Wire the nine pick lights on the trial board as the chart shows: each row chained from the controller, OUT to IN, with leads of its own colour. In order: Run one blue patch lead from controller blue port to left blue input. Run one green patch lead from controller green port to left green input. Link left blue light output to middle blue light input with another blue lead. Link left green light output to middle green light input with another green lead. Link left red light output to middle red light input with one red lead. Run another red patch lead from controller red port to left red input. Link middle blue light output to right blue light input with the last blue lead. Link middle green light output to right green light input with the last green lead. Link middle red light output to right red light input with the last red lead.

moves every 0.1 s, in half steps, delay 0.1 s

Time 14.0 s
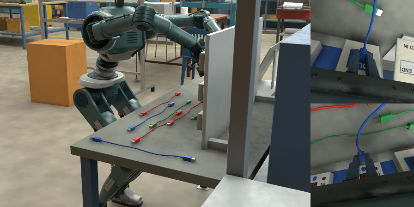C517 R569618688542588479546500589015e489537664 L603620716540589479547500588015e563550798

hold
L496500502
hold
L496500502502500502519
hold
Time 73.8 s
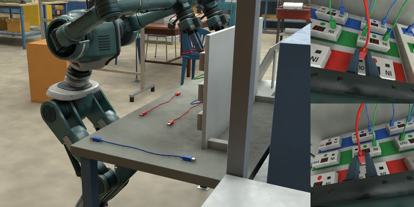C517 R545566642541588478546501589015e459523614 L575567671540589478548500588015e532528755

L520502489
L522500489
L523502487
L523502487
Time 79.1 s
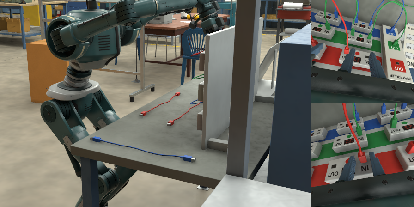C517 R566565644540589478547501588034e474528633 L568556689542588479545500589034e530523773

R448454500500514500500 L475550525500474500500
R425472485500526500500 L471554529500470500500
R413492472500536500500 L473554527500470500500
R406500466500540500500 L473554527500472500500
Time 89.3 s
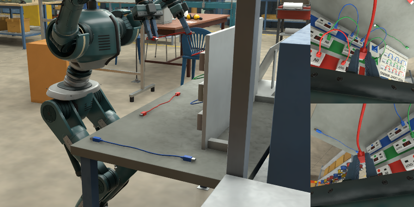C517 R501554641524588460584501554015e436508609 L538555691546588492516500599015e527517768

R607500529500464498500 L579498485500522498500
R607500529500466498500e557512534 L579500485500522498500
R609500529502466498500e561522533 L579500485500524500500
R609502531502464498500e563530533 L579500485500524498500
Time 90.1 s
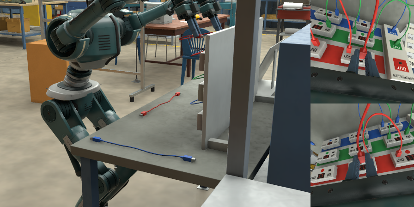C517 R544554654540589477548501588015e462516623 L571555685542588479546500589015e532526768

R498500498 L498498498500502500500
hold
hold
R500500500
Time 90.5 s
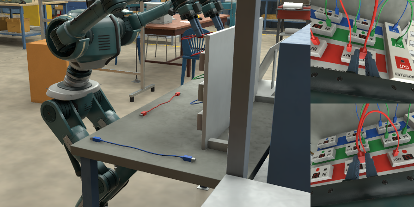C517 R545554654541588478547500588015e462517624 L571555685542588478547500588015e532526768

hold
B500502500
B500506500
L500500502 B500512500
B499519500
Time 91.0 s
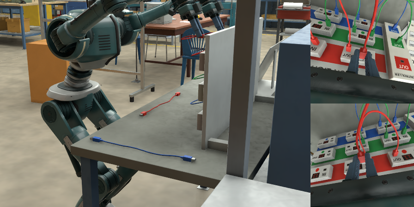C517 R546554655541588478547500588015e463517626 L572555686542588478547500588015e533526770

B499525501
B499529501
B499532501
B499535500
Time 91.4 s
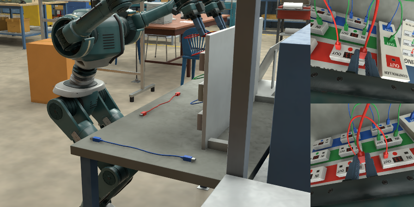C517 R551554665541588478547500588015e469517637 L577555696542588478547500588015e538526781

B499536500
B499536501
B499534501
B499532501
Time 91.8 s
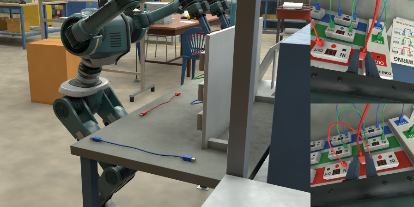C517 R557554678541588478547501588015e474517647 L583555708542588478547500588015e543526791

B499529500
B499524500
B499518500
B499512501
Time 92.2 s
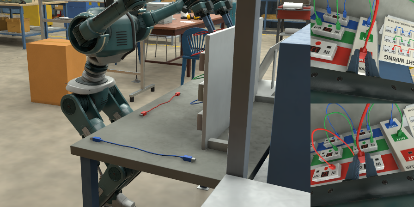C517 R563554690541588478547501588015e480517660 L588555721542588478547500588015e549526804

hold
hold
hold
hold
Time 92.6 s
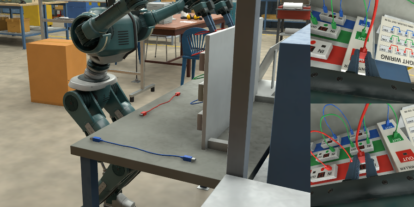C517 R563554692541588478547501588015e480517661 L589555723542588478546500589015e549526805

hold
R502538498 L502538498
R506572494 L508572494
R523570485 L525570485
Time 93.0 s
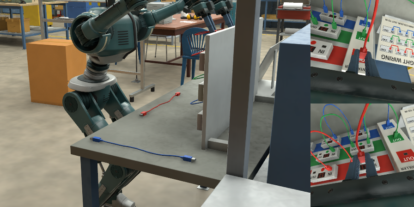C517 R563556692541588478547500588015e481518660 L589557722542588478546500589015e550527805

R537538478 L537538478
R527514485 L525514483
L510504494
R500500500
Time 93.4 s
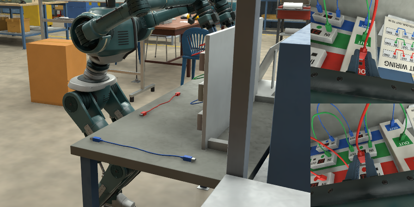C517 R569566688541589478547500588015e484523660 L595567719541588478547500589015e552532802

hold
hold
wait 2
L500498498
hold
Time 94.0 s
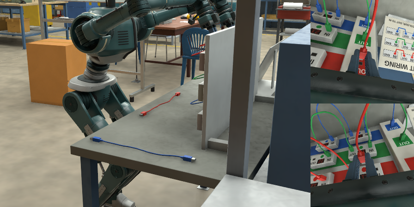C517 R569566688541588478547501588015e484523660 L595567719542588478546500589015e552532802

hold
hold
L512500499
L522500497500502500500
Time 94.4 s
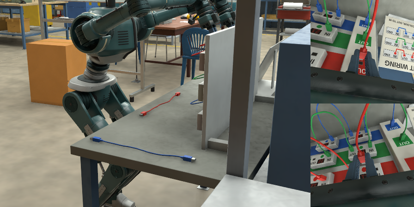C517 R569566688541588478547501588015e484523660 L595567719542588478547500589015e552532802

L524502495
L520500493
L518500491
L518500489
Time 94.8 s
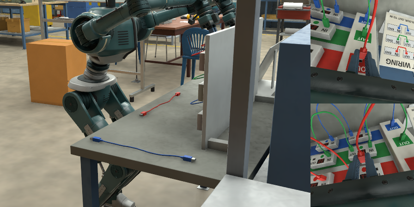C517 R569566688541588478547501588015e484523660 L600567717541588478547500588015e552533799

L520500489
L522500489
L523502487
L522502489
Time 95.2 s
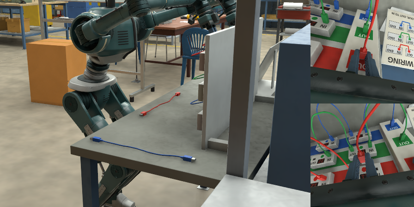C517 R569566689541588478547501588015e484523660 L603567716540589478547500588015e552533795

L520502489
L512502493
L504502498
L496502502
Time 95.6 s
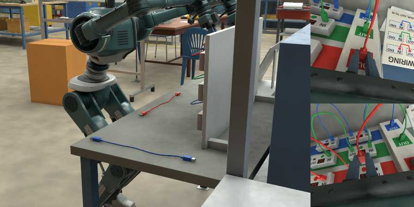C517 R569566689541588478547501588015e484523660 L604567715541589479547500588015e552533795

L496502502
L496502502
hold
hold
L496500502502500502519
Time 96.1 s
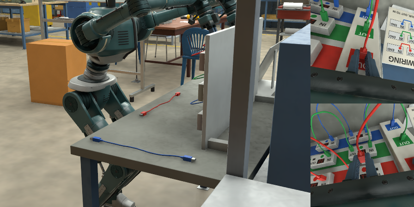C517 R569566688541588478547501588015e484523660 L604567715542588477547500588015e552533796

hold
hold
hold
hold
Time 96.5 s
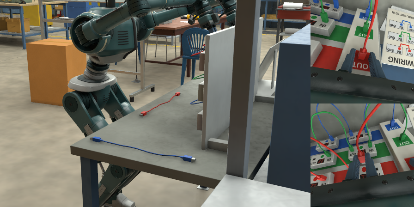C517 R569566688541588478547501588015e484523660 L603567716541588478547500588034e552533796

hold
R510500504 L494490502
R526500511 L484470509
R539500516 L471456523
R541500514 L462456544
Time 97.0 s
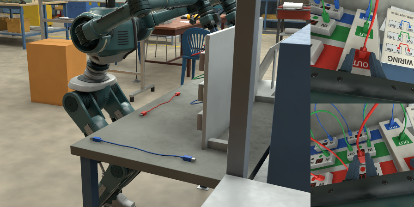C517 R571566689541588478547500588015e485524662 L602565716541588478547500588034e551532797

R536500508 L457462560
R532500501 L453468566498498500500
R524500497 L462478554
L481490527
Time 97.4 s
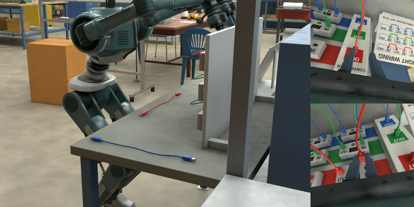C517 R579566691541588478547501588015e490526669 L593556727542588478547500588034e550528809

hold
R500500498
L500500500
hold
